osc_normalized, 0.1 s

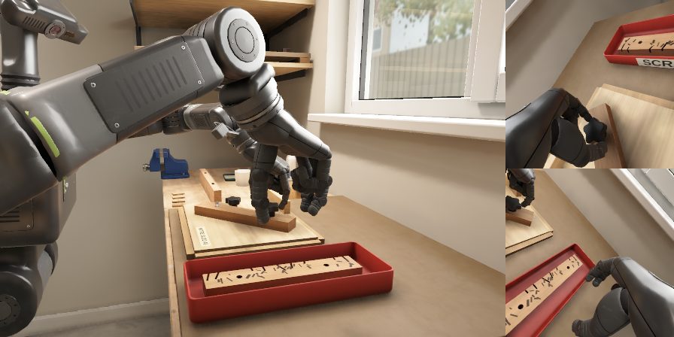R 404 -406 194, 0 0 -100, 98 20 0, 63, tips 15 8 124, 24 85 126, 6 85 125, -10 40 66, -21 39 59. L 506 -117 112, 0 0 -100, -79 62 0, 25, tips 20 -19 125, 14 -72 125, 6 -45 63, -11 -43 56, -22 -42 51. Base. Camera 204 -804 332, 35 92 -18, 94 -35 0

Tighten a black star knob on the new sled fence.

[0.000, 0.000, 0.000, 0.000, 0.000, 0.000, -0.31, 0.000, 0.000, 0.000, 0.000, 0.000, 0.000, 0.000, 0.000, 0.000, 0.000, 0.000, 0.000, 0.000, 0.000, 0.000, -0.002, 0.001, 0.025, 0.000, 0.000, 0.000, 0.37, -0.009, 0.025, -0.003, 0.000, -0.026, 0.000, 0.000, -0.002, 0.018, 0.001, 0.007, 0.011, -0.001, 0.000, 0.006, 0.000, 0.000, 0.000]
